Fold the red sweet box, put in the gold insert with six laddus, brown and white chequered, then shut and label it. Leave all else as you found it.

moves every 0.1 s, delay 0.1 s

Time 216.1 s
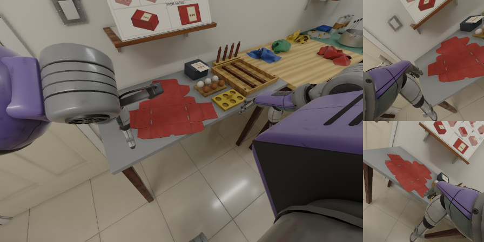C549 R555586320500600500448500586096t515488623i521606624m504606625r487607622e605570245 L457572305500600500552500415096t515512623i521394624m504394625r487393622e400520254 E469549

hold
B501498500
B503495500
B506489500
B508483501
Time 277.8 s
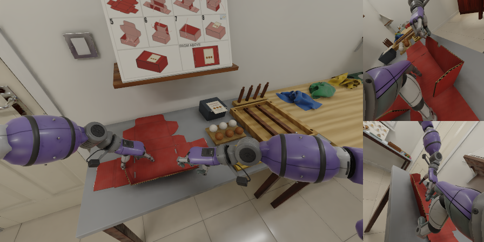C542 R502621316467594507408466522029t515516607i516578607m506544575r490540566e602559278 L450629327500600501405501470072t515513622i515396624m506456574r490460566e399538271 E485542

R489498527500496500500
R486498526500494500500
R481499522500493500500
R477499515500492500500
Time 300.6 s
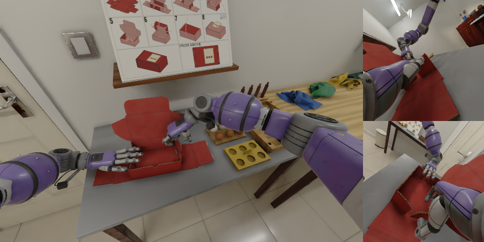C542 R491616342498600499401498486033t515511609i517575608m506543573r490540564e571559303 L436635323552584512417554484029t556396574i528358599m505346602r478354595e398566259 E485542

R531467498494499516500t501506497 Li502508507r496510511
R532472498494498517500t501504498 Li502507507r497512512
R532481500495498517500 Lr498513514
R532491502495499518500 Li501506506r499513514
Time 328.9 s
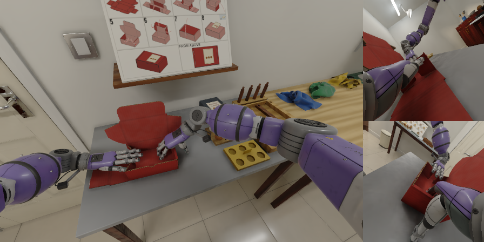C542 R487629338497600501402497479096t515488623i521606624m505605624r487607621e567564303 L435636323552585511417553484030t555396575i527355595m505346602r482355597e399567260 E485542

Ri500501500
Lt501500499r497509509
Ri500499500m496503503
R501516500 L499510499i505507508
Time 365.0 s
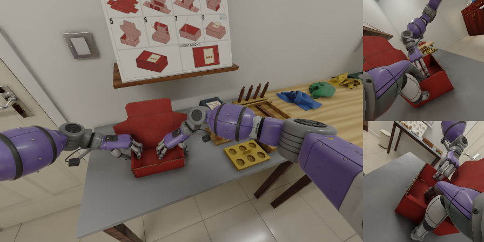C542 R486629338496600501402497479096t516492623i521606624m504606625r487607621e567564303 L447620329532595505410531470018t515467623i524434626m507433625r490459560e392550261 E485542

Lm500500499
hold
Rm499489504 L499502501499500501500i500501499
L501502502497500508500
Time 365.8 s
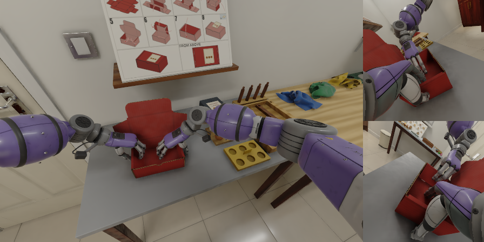C542 R486629338496600501402496479096t516492623i521606624m504607625r487607621e567564303 L447621330511599498405510470022t515469623i524433625m507432625r490459560e394542266 E485542

L504501503495501517500t500496500i499503500m499502500r500501505
L502501502497501511500t501488497i499506498m500506498r500500501
L500501502t502481494i499508498m500508498r500500497
Lt501487497i499505499m500504499
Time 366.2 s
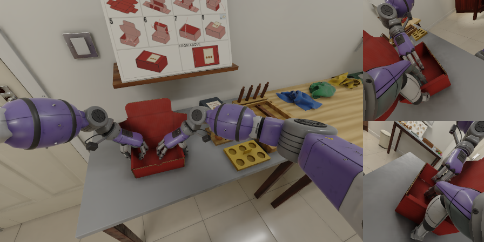C542 R486629338496600501402496479096t516492623i521606624m504607625r487607621e567564303 L448621330492599492405490471019t515469623i523436625m506434624r490460564e401533273 E485542

Rm499489503 Lt501492498i500502500m500501500r500500497
R504516498 Lt500496499i500501500m500501500r500500497
Lt501486495i500505498m500505498
L501500502t503473489i498512496m499511496r500499498
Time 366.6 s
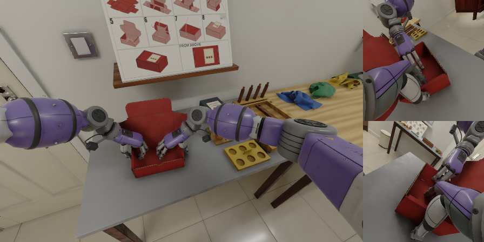C542 R486629338496600501402497479096t516492623i521606624m504606625r487607621e567564303 L448621330492599492405490471018t515468623i523436625m506435624r490460560e402533273 E485542

L501500502499499500500t504466484i498515495m499514494
Lr500499498
Rm499490503 Lt504465483i498515495m500516494r500499498
hold
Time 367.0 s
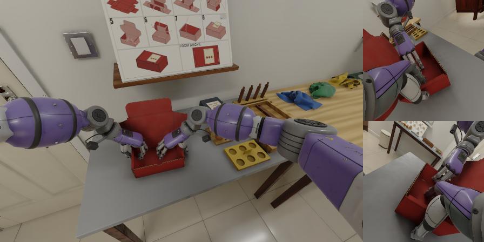C542 R486629338496600501402497479096t516492623i521606624m504606625r487607621e567564303 L448621330492599491405489470014t515466623i523439624m506436624r490459558e402532273 E485542

L501500502501500497500m499514494r500499499
L500499501503500491500r500499499
L501499501504500487500t504467483i499511496m499510496
Rm499491503 L500499502504499486500t505467483
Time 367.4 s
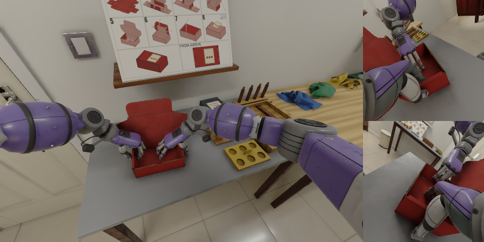C542 R486629338496600501402497479096t516492623i521606624m504605625r487607621e567564303 L447621329499600494405497470004t515462622i522444623m506443622r490457556e400534271 E485542

L499499502504499486500
L499499501505499485500i498513495
Rm500492503 L500499501505499485500t504469483m499512493
L500500501504500486500
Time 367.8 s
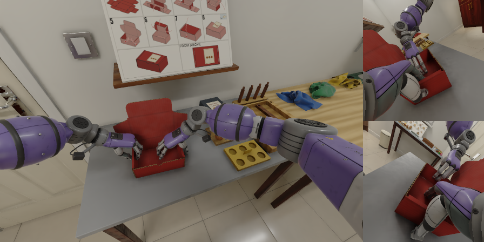C542 R486629338496600501402497479096t516492623i521606624m504606625r487607621e567564303 L446621329519598501407518469003t515460622i524442624m506441624r490457556e394543265 E485542

L500500502503500489500
hold
L502499502501500497500
Lt504471485i497515493m499514492
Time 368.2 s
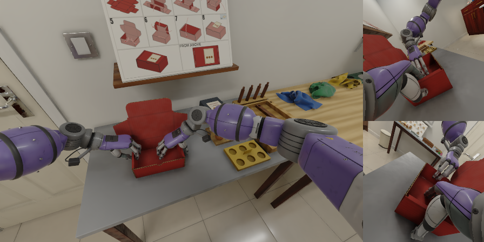C542 R486629338496600501402497479096t516492623i521606624m504606625r487607621e567564303 L446621329530595504409530470003t515459622i524442625m506441624r490457556e392550261 E485542

Rm499492503
hold
hold
Rm500493503 L503499502500500501500t503474487i497514494m500513493
L505502503498500507500t502478490i497511495m500511494
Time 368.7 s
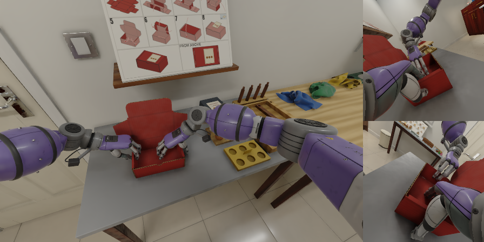C542 R486629338496600501402497479096t516492623i521606624m504606625r487607621e567564303 L446621329530595504410530470003t515459622i524442625m506441624r490457556e392550261 E485542

L507505503495501513500t502482492i498510496m500509495
L508509503494501517500t501484494i499508497m499507497
L508512503494501517500t501485494i499507497m499506497
L507515502494501516500t502486495i499506498
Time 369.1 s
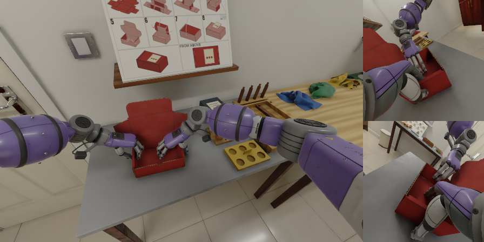C542 R487629339497600501402497479096t516492623i521606624m504606625r487607621e567564303 L447622330510599498405509469004t515461622i523443624m506442624r490457555e394543266 E485542

L505517502495502513500t502486495m500504498
L504515501497501507500i499503499
L502514500t502485495m500502500
L501514500m500501500
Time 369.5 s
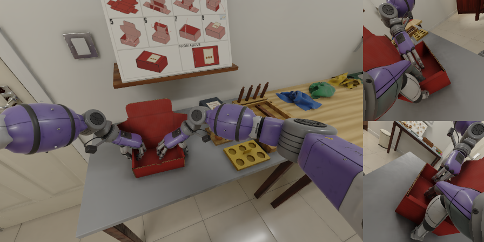C542 R486629338497600501402497479096t516492623i521606624m504606625r487607621e567564303 L447623330495600494405494470005t515465623i523445623m506444622r490457554e400536272 E485542

hold
L501515499
L501515499
L500516499t501484495
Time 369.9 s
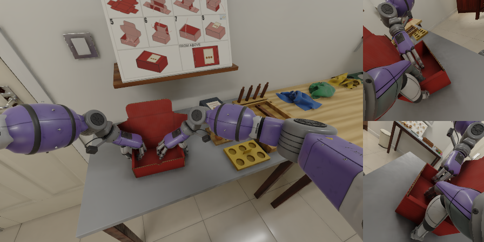C542 R486629339497600501402497479096t516492623i521606624m503606625r487607621e567564303 L447623331495600495405494470006t516465624i522445623m506444622r490457553e400536273 E485542

hold
L500516499497500499500t501484495i500501500
hold
hold
Rm501493503
hold
hold
hold
Rm502493504
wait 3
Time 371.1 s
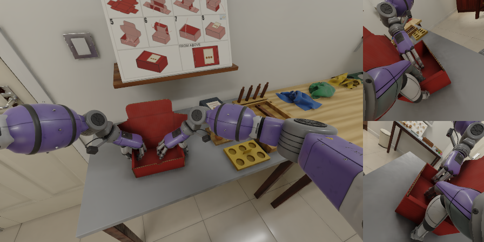C542 R487629339497600502402497480096t516492623i521606624m504607626r487607621e567564303 L447624331494600496405493470006t516466624i522446623m506445622r490457553e401536273 E485542

hold
hold
hold
Rm501493502
Rt501500500
hold
hold
hold
Rm501492503
Rt500501500
hold
hold
Rt499500500
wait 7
L500512498t500492498r500500502
L500509498t500501500i500501500r500500501
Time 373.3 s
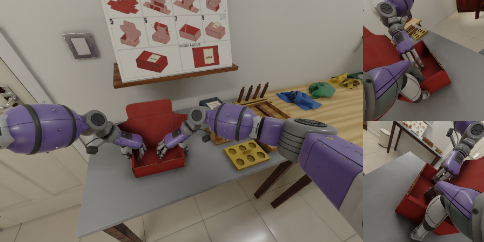C542 R486629339497600502402497480096t516492623i521606624m504607625r487607621e567564303 L447624331494600496405493470006t516466624i522446623m506445622r490457553e401536273 E485542

Li500499500m500499500
Lt500501500i500498500m500498500
Lt500501499i500496500m500497500r500500501
Rm500491503 Lt501501499i500496500m500496500r500500501
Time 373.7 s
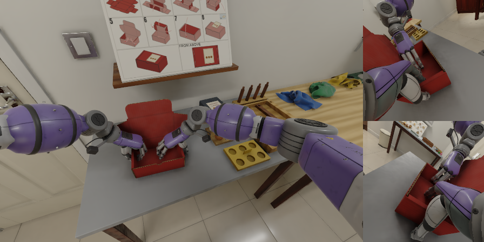C542 R486629338497600501402497479096t516492623i521606624m505607625r487607621e567564303 L448624330495600494405493470011t515470624i522445623m506443622r490457552e401536272 E485542

Lt500506500i501491502m500492502r500501504
Li501491502m500491503r500502510
Li501492501m500493502r500502511
Lm500496501r500502514
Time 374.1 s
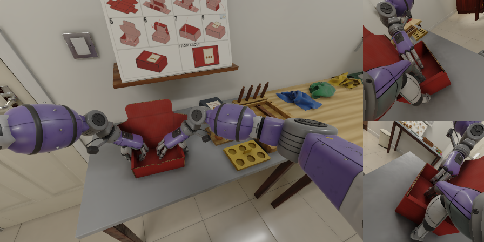C542 R486629338497600501402497479096t516492623i521606624m504607625r487607621e567564303 L448624330495600494405493470025t515475624i523435625m506434624r490458555e401536273 E485542

Rm500491503 Lt500502500i500495500m500496500r500501507
Lt500507500i500491500m500491500r500500506
Lt500512500i500487500m500487500r499500506
Lt500516500i500484500m500484500r499500507
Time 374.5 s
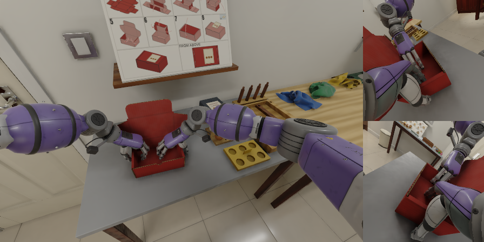C542 R486629338497600501402497479096t515492623i521606624m504607625r487607621e567564303 L448623330495600495405494470038t515479624i524427625m506427625r490459558e400536272 E485542

Rt501501500 Lt500518500i500483500m500483500r499500509
Lt500518500i500484500m500482500
Lt500518499i500483500m500482500r500500510
Lt500514498i500487499m500486500r500500510
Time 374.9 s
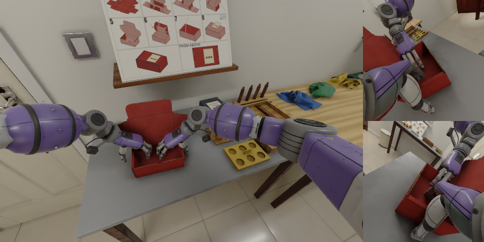C542 R486629338497600501402497479096t516493623i521606624m504607625r487607621e567564303 L448623330495600495405494470081t515501624i524405625m506405625r490460559e400536272 E485542

Lt500508499i500493499r500499511
Li500497499r500499512
R503512499 L498507499r500499513
R503501499t500500501m501491503 L498496499r500498514
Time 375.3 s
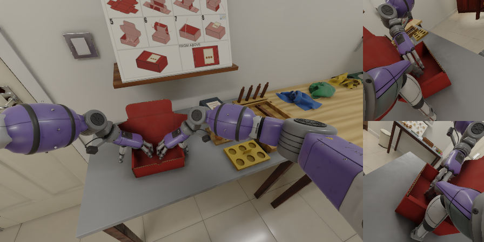C542 R486629338497600501402497479096t516493623i521606624m504607625r487607621e567564303 L448623330495600496405494470096t515512623i524395624m506394625r490461562e400535272 E485542

R506485499 L497483497r500497513
R512466500t499498501m502490502 L496469491500501498500r500497510
R518452500499500497500t499496500m500502499e519472502 L494461483503499497500r500500498
R526451496499502499500t499496499m499507497e528472497 L488463475504495497500r500500493
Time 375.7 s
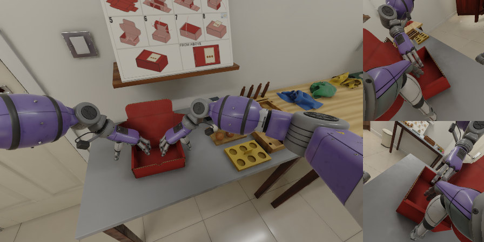C542 R491619337502600501402502479096t516491624i521606624m505598628r487607621e570559303 L447613327496600496405495470096t515512623i524394624m506394625r490458577e397529268 E485542

R532458493499506501500m499508497 L481471471503491496500r500501492
R539469488498511504500 L477480468503488495500r500501494e466493452
R544478484498516506500t500499500m500502500 L476486467502486495500e466506446
R546484481499518506500 L475489466502485495500e470512443
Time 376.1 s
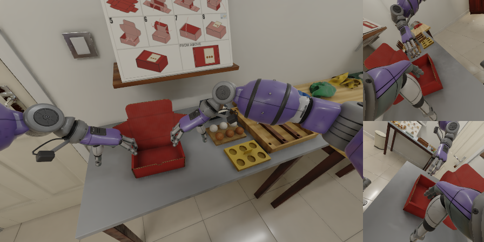C542 R505602333498600499400498491096t515488623i521606624m504606625r487607621e586550298 L439601314502600501410503456096t515512623i524394624m506394625r490459568e384520252 E485542

R537490484499514505500 L479492472501487496500e480510453
R519496492499508502500 L489496486500493498500e491505475
hold
R500503501499500500500 L500503501
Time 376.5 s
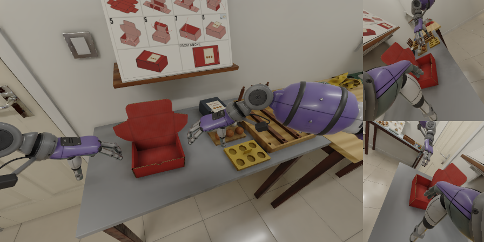C542 R517598329493600500401493509096t515488623i521606624m504606625r487607621e602544284 L432597306507600505418508443096t515512623i524394624m506394625r490460567e374524233 E485542

hold
hold
hold
hold
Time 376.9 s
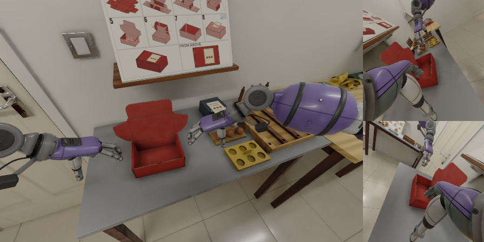C542 R518598328492600499401492509096t515488623i521606624m504606625r487607621e602544284 L432598306506600504418507443096t515512623i524394624m506394625r490460567e375524233 E485542

L500501500
L500500499
hold
hold
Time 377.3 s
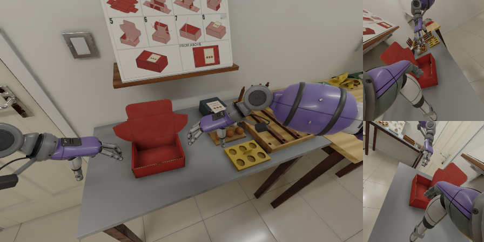C542 R518598328492600499401493509096t515488623i521606624m504606625r487607621e602544284 L432598305506600504418507443096t515512623i524394624m506394625r490460567e375524232 E485542

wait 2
Ri501500500r500495501
R500500500i502500500m501500500r500469499
Ri502500500m502500500r501440477
Ri502500500m502500500r502442451
Rr505470451
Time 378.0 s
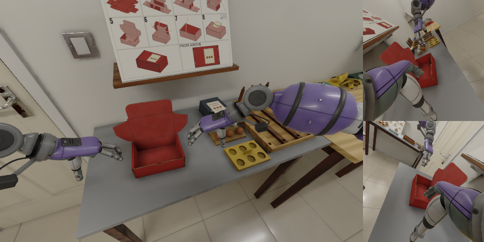C542 R518598328492600499401493509096t515488623i523606624m505606625r485572618e602544284 L432598305506600504418507443096t515512623i524394624m506394625r490460567e375524232 E485542

Rr502492471
hold
Rr500500495
B501498500
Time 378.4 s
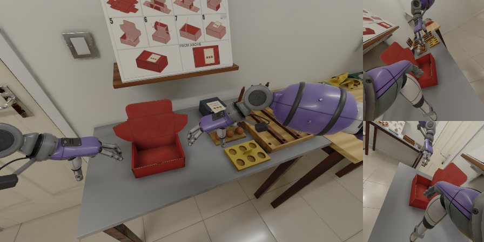C542 R518598328492600499401493509096t515488623i524606624m506606625r490540570e602544284 L432598305506600504418507443096t515512623i524394624m506394625r490460567e375524232 E485542

B505493500
Rr500500499 B509485499
B513479499
L503501502500500500500 B513479499
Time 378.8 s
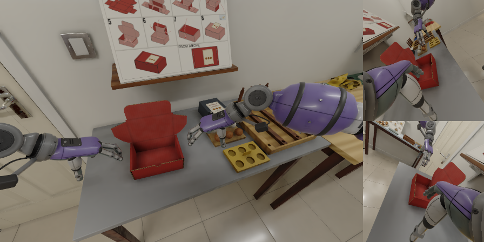C542 R518598329493600500401493509096t515488623i524606624m506606625r490541566e603544284 L432598305507600504418508443096t515512623i524394624m506394625r490460567e375524233 E485542

B509485499
hold
L497499497
hold
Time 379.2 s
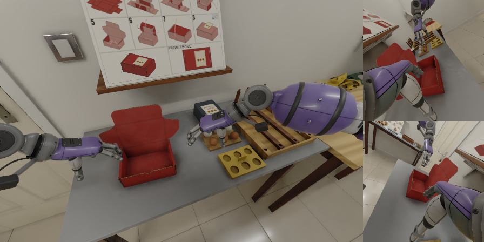C542 R517598328492600499401492509096t515488623i524606624m506606625r490540566e602544283 L432598305506600504418507443096t515512623i524394624m506394625r490460567e374524232 E485542

hold
hold
hold
hold
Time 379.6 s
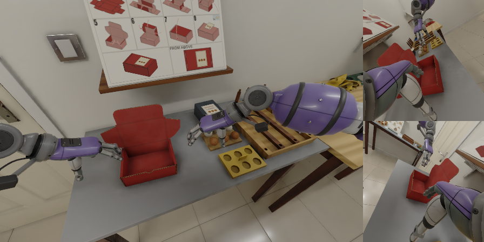C542 R518598328492600499401493509096t515488623i524606624m506606625r490540566e602544284 L432598305507600504418508443096t515512623i524394624m506394625r490460567e374524232 E485542

R510503500500508499500t500501500i500497501m500499500
R520507502499516499500t500506501i500489501m500493500
R525509502499519499500t500511501i500485501m500488500
R525509501500519499500t500515501i500487500m500488500
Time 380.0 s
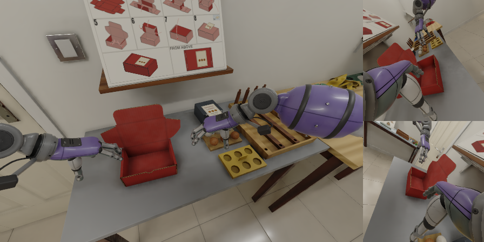C542 R523600329493600499403494524093t515492624i524598626m506602625r490540566e607542278 L432598305507600504418508443096t515512623i524394624m506394625r490460567e374524232 E485542

R524509501500519499500t500513500i500489500m500488500
R524509502499519499500t500512500i500488500m500488500
R525509502499519499500t500513500i500488500m500488500
R524509502500519499500t500513500i500488500m500488500
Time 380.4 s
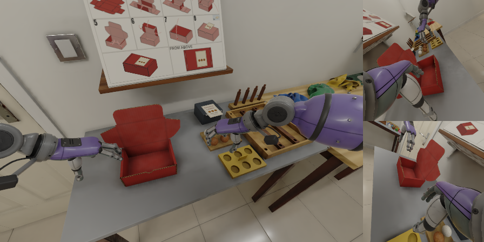C542 R532604330495600500412495547065t515507624i524584625m506588625r490540566e611540272 L432598305507600504418508443096t515512623i524394624m506394625r490460567e375524232 E485542

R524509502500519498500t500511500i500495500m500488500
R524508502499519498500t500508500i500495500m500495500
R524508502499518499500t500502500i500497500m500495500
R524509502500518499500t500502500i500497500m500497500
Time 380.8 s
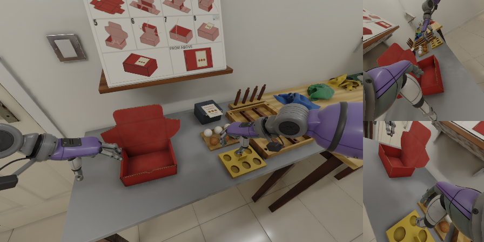C542 R543607330497600501429498570039t515520624i524574625m506574625r490540566e614537266 L432598305507600504418508443096t515512623i524394624m506394625r490460567e374524232 E485542

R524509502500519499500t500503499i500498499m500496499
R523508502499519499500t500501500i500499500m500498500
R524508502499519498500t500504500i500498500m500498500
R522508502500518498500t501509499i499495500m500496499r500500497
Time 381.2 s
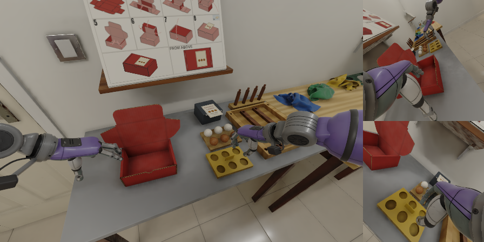C542 R555611331499600500455499589032t515523624i524570625m506571625r490540566e616534261 L432598305507600504418508443096t515512623i524394624m506394625r490460567e374524232 E485542

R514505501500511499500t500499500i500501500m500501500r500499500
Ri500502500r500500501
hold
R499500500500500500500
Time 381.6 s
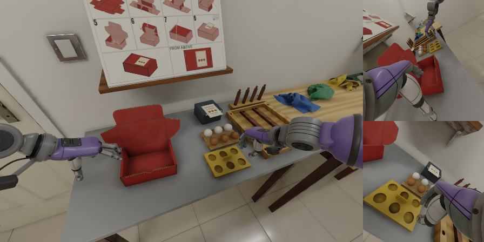C542 R560613332500600500467500594030t515525624i523570625m506570625r490540566e617534260 L432598305507600504418508443096t515512623i524394624m506394625r490460567e374524232 E485542

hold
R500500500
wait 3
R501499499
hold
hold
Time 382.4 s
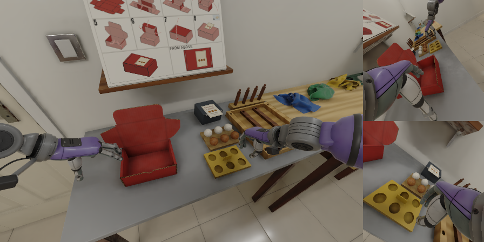C542 R560613332500600500467500594033t515523624i524570625m506571625r490540566e617534260 L432598305507600504418508443096t515512623i524394624m506394625r490460567e374524232 E485542

hold
R488500500
R477500500500501500500
R473500500
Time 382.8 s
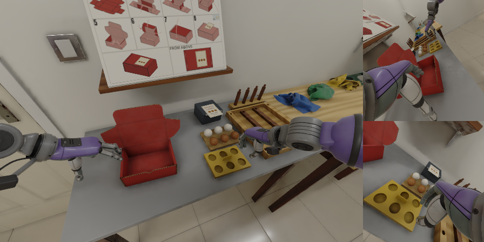C542 R558613331500600500467500594033t515523624i524570625m506571625r490540566e616534261 L432598305507600504418508443096t515512623i524394624m506394625r490460567e374524232 E485542

R473500500500501500500
R473500499500501500500
R476500499500501500500
R484501500
